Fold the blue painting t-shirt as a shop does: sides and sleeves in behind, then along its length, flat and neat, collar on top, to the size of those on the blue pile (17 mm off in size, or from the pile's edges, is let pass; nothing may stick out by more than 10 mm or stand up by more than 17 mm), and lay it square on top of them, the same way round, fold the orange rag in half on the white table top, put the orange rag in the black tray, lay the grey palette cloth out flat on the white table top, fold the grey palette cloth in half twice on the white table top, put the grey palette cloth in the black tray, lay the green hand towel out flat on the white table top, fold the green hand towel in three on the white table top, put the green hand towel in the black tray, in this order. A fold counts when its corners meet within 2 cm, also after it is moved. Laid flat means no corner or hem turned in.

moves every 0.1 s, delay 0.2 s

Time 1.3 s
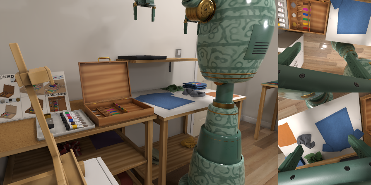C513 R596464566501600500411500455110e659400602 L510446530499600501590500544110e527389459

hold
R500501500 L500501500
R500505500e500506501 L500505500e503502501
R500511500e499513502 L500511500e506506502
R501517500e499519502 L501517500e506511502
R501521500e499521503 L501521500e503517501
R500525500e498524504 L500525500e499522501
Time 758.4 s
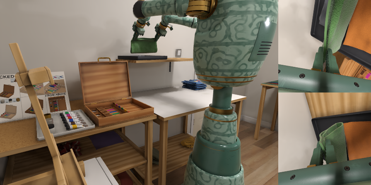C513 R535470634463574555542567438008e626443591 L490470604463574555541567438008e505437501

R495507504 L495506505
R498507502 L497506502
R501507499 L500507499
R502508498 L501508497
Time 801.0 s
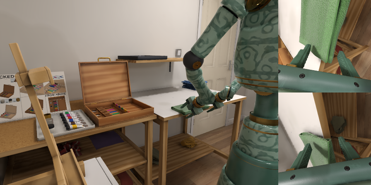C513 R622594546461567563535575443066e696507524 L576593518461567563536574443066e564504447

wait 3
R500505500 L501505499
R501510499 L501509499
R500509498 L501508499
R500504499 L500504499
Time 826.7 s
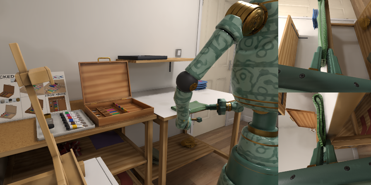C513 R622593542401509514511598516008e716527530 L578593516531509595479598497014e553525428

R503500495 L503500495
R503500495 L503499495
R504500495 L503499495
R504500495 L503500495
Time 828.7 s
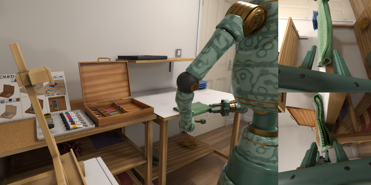C513 R626593537401509514511598516049e720527528 L581593510531509595479598497054e553525423

hold
R499499499500499499500 L501500500499501500500
R497500497500497496500 L505500501497503501500
R495500497500495494500 L505501503495505503500
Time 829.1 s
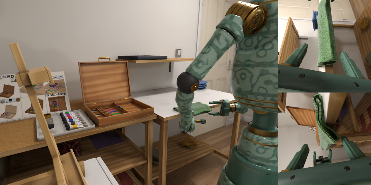C513 R626593537401509514511598516080e720527528 L582593510531509595479598497080e553525424

R494501500500492493500 L503502505493508503500
R494502502499491492500 L500502507492509503500
R494503504499491492500 L498503507492509503500
R494502505499490492500 L498502506492510502500
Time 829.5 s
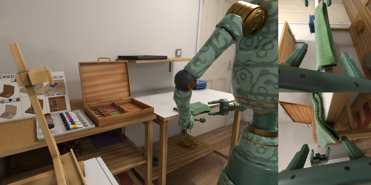C513 R624593536402517507518597518080e720525532 L583593512537517591476597492080e550523426

R494500506498489492500 L497500507492511502500
R494498507497489492500 L496499508492511501500
R494498508497490493500 L496499509492511501500
R496498506498492494500 L497499507494508501500
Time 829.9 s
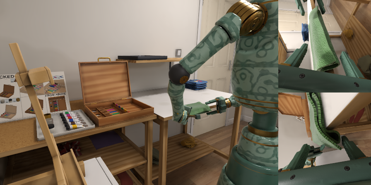C513 R621594538404528492526595519080e715519540 L582594515549528583471595485080e545517433

R498499502 L499499503497504501500
hold
hold
hold
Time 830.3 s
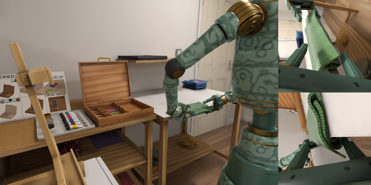C513 R619594541408535481532593519080e709513546 L581594518557535574468593480080e543512441

hold
R503499496 L502499496
R506499491 L505498491
R507498489 L507498489
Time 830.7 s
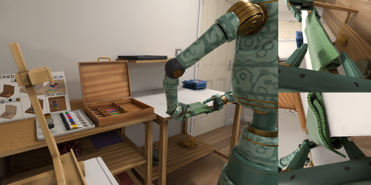C513 R619594540408535481532593519080e709513546 L581594517557536574468593480080e543512441

R506498490 L507499490
R503499494 L504499494
hold
hold
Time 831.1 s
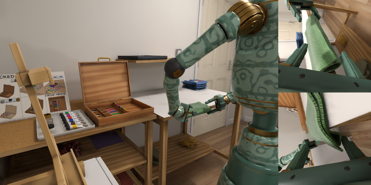C513 R622593537408535481532593519080e713513546 L584594514557536574468593480080e541512437

hold
hold
hold
R500499500500500500530 L500500500500500500530
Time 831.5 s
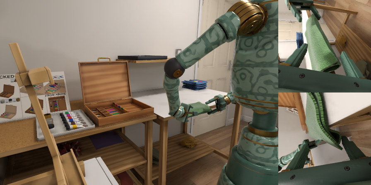C513 R622593536408535481532593519080e713514546 L584593513557536574468593480080e541512437

R500500500
hold
R503500502 L497500498
R508499505 L492499496
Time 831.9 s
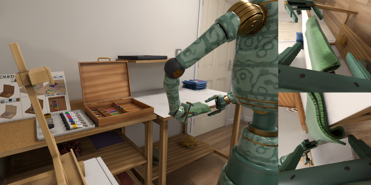C513 R622593536408535481532593519110e713514546 L584594513557536574468593480110e541512437

R510498507 L489498494
R510498506 L489497493
R510498506 L489498493
R510498507 L490498494
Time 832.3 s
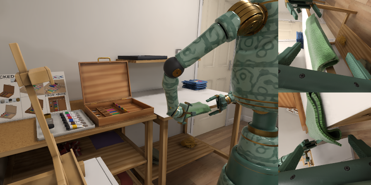C513 R625593538408535481532593519110e714513546 L581593511557536574468593480110e540511436

R506498504 L494499497
hold
hold
hold
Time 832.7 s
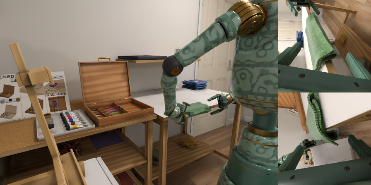C513 R628592541408535481532593519110e716511547 L577593509557536574468593480110e539510435

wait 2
R498503500498504502494 L501502501501495497494
R496506501497509505500 L502505503502490495500
R496507500497512506494 L503507503503488495494
R496506500497513505500 L503507503504488495500
R496507501496512505494 L502507503504488494494
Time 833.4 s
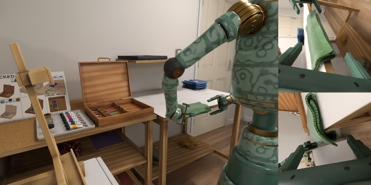C513 R627594541406532486530594515104e717514544 L577594510553532578473594479104e541512433

R495506502496512506500 L501506504503488494500
R493503502497512504500 L501503509502488495500
R490501503497512503500 L501501513501487496500
R488499503496512502500 L501499515500488496500
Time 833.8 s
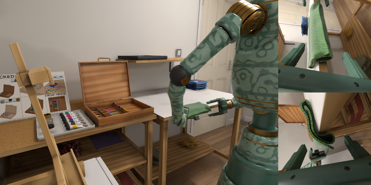C513 R625596541403524501524597505092e717522537 L578597512541524588484597481092e547520430

R488499504496513502500 L501499515500488496500
R488499503496512502500 L501499515501488496497
R488498503497511502500 L502498515501488496500
R489494504498509502500 L500496513501491497500
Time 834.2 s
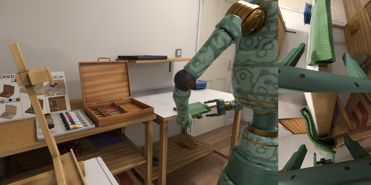C513 R621596543404521518520598496092e716526531 L578597518526521594494598479092e552524429

R491491505499507502500 L499495510501494498500
R496493503
R499497501 L500499502500499500500
hold
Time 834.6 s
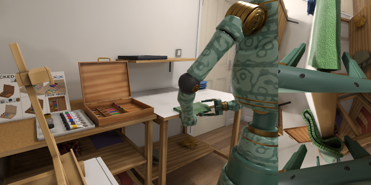C513 R616594544406519530517598490092e715529527 L578596523514519597501598481089e556527429

hold
R500497500 L500497499
R500494500 L500494499
R500493500 L500493500
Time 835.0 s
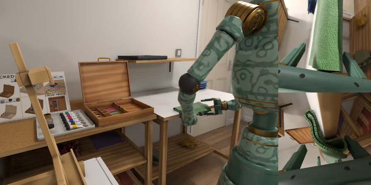C513 R616594545407519531516598489092e715529527 L578595524513519597502598481089e556528429

R500494500 L501493500
R501495498 L501496498
R502497496 L502498496
R503499495 L503499495
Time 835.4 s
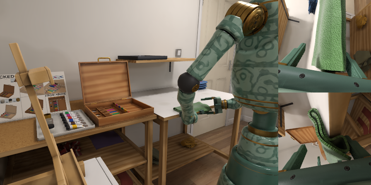C513 R615591545407519531516598490092e717529527 L578593524513519597502598481089e555527427

R503499496 L503498495
R503497495502500502500 L504497495502500501500
R503495494505499503500 L504495494505500503500
R504495494506499504500 L504494494506501504500
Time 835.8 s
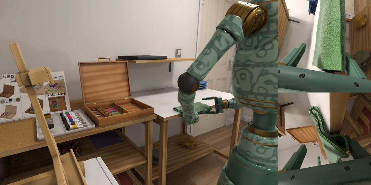C513 R617591543407519531516598489092e719528527 L579592522514519597502598481089e554526426

R504495494506499504500 L504494493506501504500
R503494494507499504500 L504493493507501504500
R503493495508500505500 L504492494508500504500
R503492495508500505500 L505491494508500504500
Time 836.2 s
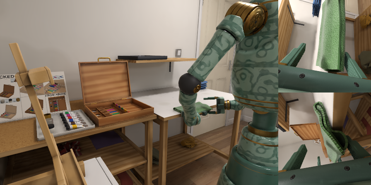C513 R618589541406512531511599497092e720529525 L581590519514512598496599488089e555527424

R503492494507500505500 L504491494508500504500
R503493495505500503500 L503491495506500503500
R502494497503500502500 L502492497
R501494499 L501493498501500501500
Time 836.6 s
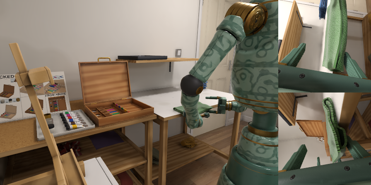C513 R619586539405502531504600508092e720530523 L583587517513502599490599500089e557528422

R501495499 L501493498
hold
R500499500
hold
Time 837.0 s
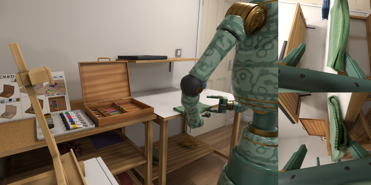C513 R620583538405499531503599511092e721530523 L583583516513499599488599502089e556528420

R500499500
hold
R500500500501500500497 L500499500501500500497
R500501500 L500500500
R500501500 L500502500501500501497
R501502500501500501497 L500502499
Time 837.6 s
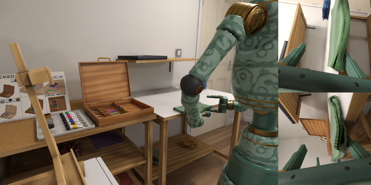C513 R620583538405499531503599512091e721530523 L583583516513499599488599503086e556528420

R501502499 L501502499501500501497
R500502499501500501497 L501502500
R500502500 L500502500501500500497
R500502500501500500497 L500502500
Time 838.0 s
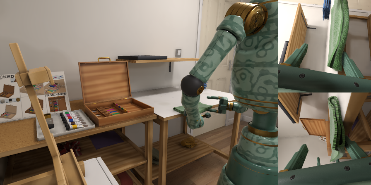C513 R620584538405498531502599513086e720531523 L583584515513498599487599504080e557528421

R500502499 L500502500501500501497
R500502499501500501497 L500502499
R501502500 L500502499501500500497
R501502500501500501497 L500502500
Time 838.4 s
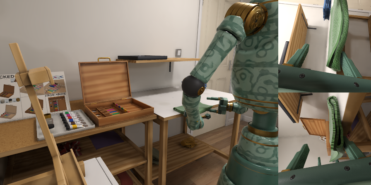C513 R620585538405497531501599514080e719531522 L583585516513497599486599505074e558529421

R500502500 L500502500501500501497
R500502500501500500497 L500501500
R500502500 L500502500501500501497
R500502500501500501497
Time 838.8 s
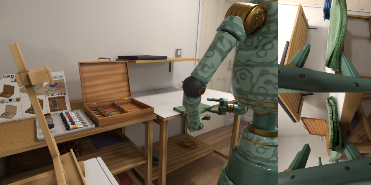C513 R620586538405495531500599515074e718532521 L583586515513495599486599507068e559530422

R500502500 L500502499501500500497
R501502500501500500497 L500502499
R501502500 L500502500501500501497
R500502499501500501497 L500502500
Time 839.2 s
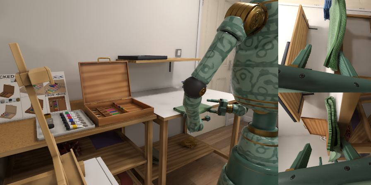C513 R620587538405494531499599516068e717533521 L583587515513494599485599508062e561531423

L500502500501500501497
R500502500500500500497 L500502499
R501502500501500500500 L500502499500500500497
R501502500501500501497 L500502500501500500500
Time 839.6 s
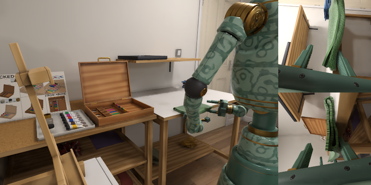C513 R620588538405493531498598518062e715533520 L583588515514493599484598509056e562531424

R500502500 L500502500501500500497
R500502500501500501497 L500501500501500501500
R500502500 L500502499501500501497
R500502500501500500497 L500502499
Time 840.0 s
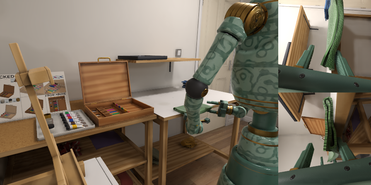C513 R621589538405492531498598518056e714534519 L583589515514492599484598510051e563532425

R501502500 L500501500501500500497
R501501500500500500497 L500501500
L500500500500500500497
R500499500500500500497
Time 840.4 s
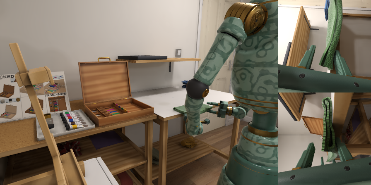C513 R621590538405491531497598520050e713534518 L583590515514491599483598512045e564533425

L500500500500500500496
R500500500500500500497
hold
R500500499500500500497
